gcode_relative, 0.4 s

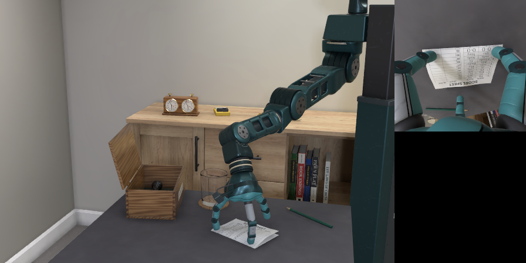R -66 604 20, 2 -7 -100, 89 -46 4, 133, tips 0 -58 151, 63 37 152, -81 47 148. Camera -918 1480 596, 74 -62 -25, -64 -77 0

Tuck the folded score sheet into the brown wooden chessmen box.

G91 G1 X0.8 Y-0.9 Z-3.9 A0.0 B0.0 C0.0 S133.6
